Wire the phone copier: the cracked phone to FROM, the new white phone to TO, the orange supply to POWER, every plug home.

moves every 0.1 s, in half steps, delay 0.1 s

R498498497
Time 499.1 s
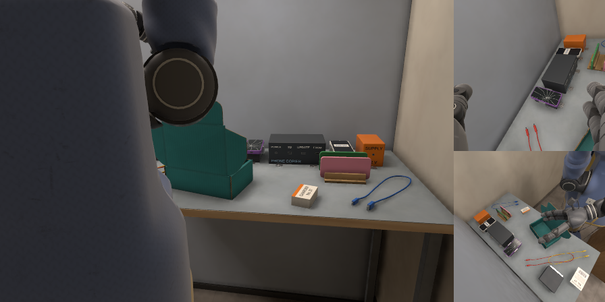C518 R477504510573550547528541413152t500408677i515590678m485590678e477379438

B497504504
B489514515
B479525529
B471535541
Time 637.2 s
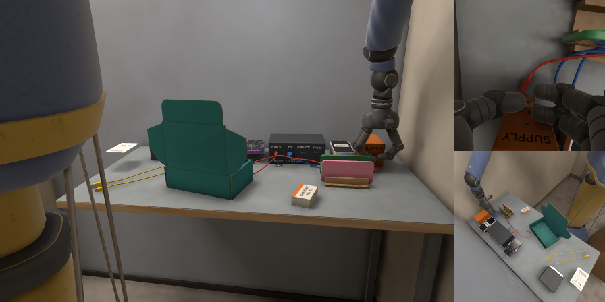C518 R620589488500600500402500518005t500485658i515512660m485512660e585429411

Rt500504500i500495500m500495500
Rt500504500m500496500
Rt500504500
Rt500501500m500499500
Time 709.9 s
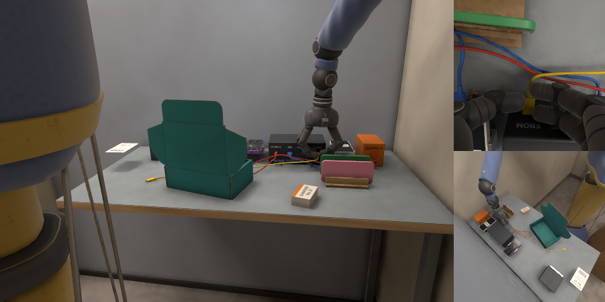C518 R575586500499600508402497520006t500484658i515509661m485515660e586435407

R501498513
R502498515
hold
hold
R500498507
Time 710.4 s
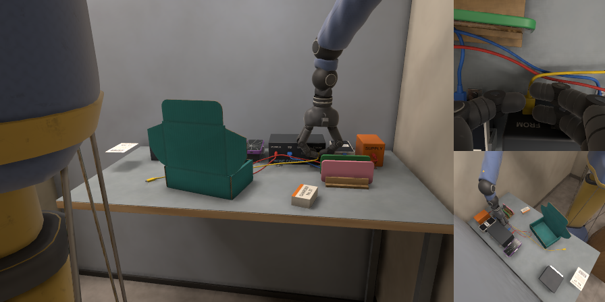C518 R575586501499600507402497520006t500484658i515509661m485515660e586435407

R498498501
R498498497
R497498495
hold
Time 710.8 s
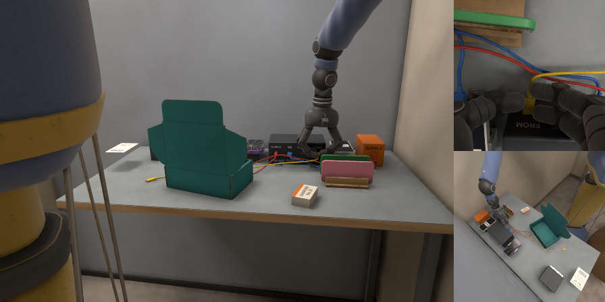C518 R575586500499600508402497520006t500484658i515509661m485515660e586434406

hold
Rt500515493i500489494m500487495
R498498497t500496508i500511507m500507509
R498498497t500465517i500536515m500534516
Rt500454516i500555515m500544516
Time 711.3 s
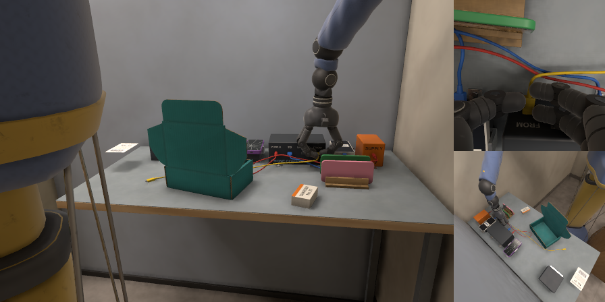C518 R575586500499600508402497520006t500484660i515509663m485515661e587434406

Rt500451509i500547509m500542508
Rt500473502i500530502m500528502
hold
hold
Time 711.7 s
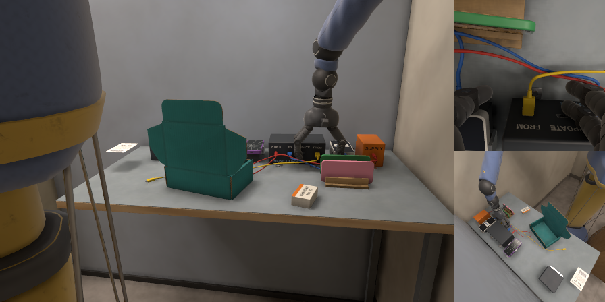C518 R575587500499600508402497520111t500432677i515565678m485564678e586434406

Ri500502500
hold
R499490498498500501500
R498480497496500500500
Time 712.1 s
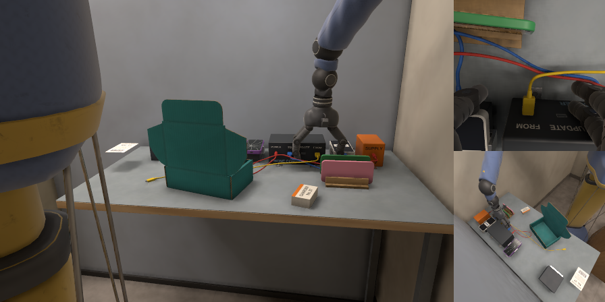C518 R575586500499600508402497520115t500430676i515568678m485568678e586434406

R497468495493500500500
R498456492491498501500
R487444487491492501500
R471430476495484499500e505498474
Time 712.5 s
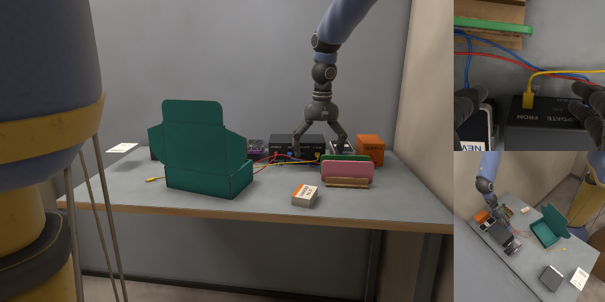C518 R575579499498600502402498519115t500430676i515568678m485568678e587433405

R446430477496474498500e504500476
R418444489498466497500
R396466507499462498500
R388484517497460499500
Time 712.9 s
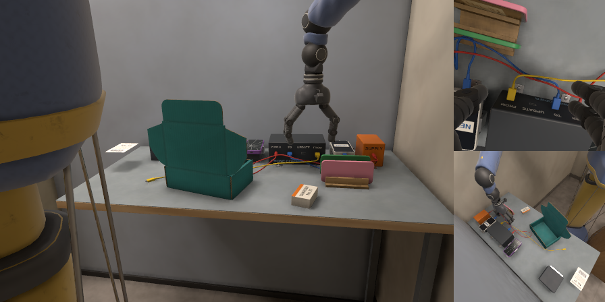C518 R561566496500600501400500498115t500430676i515568678m485568678e587432403

R388494524498460501500
R388496524498460501500
R389494521498462501500
R389492521501462502500
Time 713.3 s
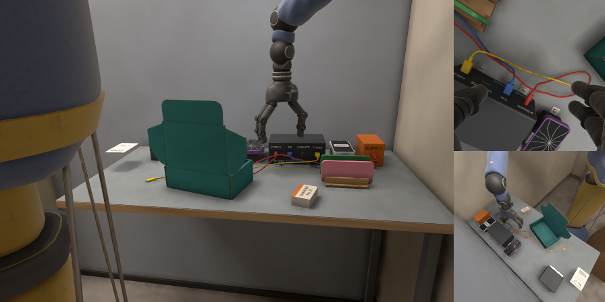C518 R537565501500600500405500469115t500430676i515568678m485568678e584435417

R390492523501462502500
R387494522500462500500
R390494523500462500500
R390494523499462503500
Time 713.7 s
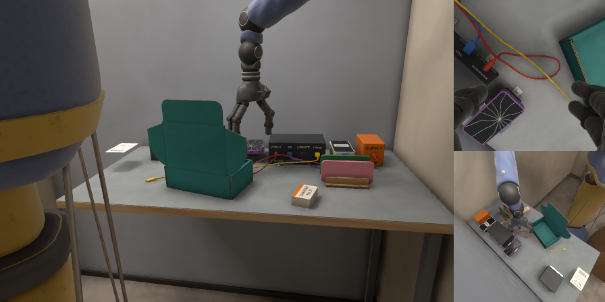C518 R516564506501600500416501446115t500430676i515568678m485568678e580437430

R390494520499460503500
R389494518500458500500e457514587
R389494514500456500500
R385494514500452500500
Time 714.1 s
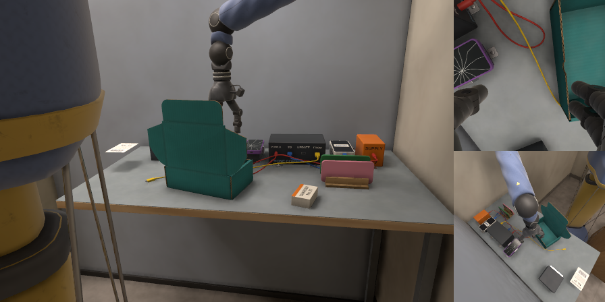C518 R490564511500600500439500421115t500430676i515568678m485568678e568442453

R385496507500448500500
R386496502501446502500
R387496496501444502500e439508577
R388496493500440500500e433508578
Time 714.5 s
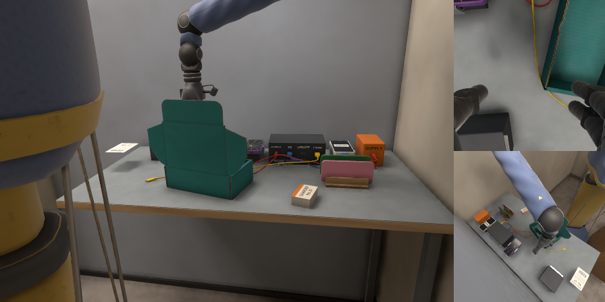C518 R468563513500600500470500405115t500430676i515568678m485568678e558445467

R386496490500436500500e428510577
R386502485499436503500e421504574
R395518482501438502500e421500570
R407538477501442502500e423512561
